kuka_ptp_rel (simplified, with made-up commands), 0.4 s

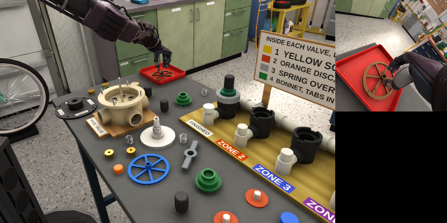R joints 22 47 -22 54 28 -43 44, 490 -522 49, 0 0 -100, 73 -69 0, 27, tips 12 19 104, 19 58 106, 4 59 106, -8 35 49, -18 34 44. Torso joints 821. Base. Camera -565 -530 471, 85 0 -53, -3 -100 -5

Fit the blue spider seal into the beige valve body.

PTP_REL {A1 -6.23, A2 12.07, A3 2.99, A4 22.26, A5 5.55, A6 -13.67, A7 7.34}
GRIP(29.1)
SET_index({index_x 0.4, index_y -1.0, index_z 0.0})
SET_middle({middle_x 1.0, middle_y -1.5, middle_z -0.1})
SET_ring({ring_x 0.1, ring_y -0.8, ring_z 4.5})
SET_little({little_x 0.8, little_y -0.2, little_z 2.1})
